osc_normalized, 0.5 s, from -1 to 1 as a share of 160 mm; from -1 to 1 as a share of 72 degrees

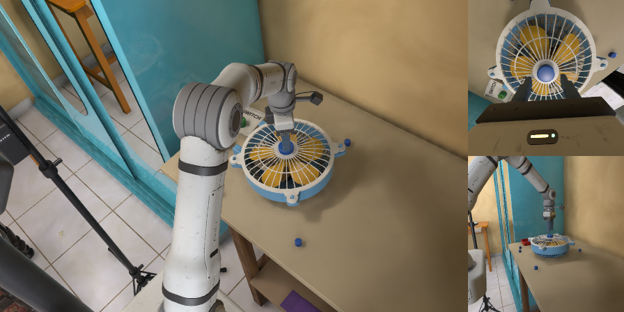R 582 207 165, 0 1 -100, -71 -70 0, 58. Camera 20 -334 1095, 36 51 -78, 68 -72 -16

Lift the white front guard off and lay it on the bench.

[-0.009, 0.009, -0.218, 0.004, -0.007, 0.000, -0.06]
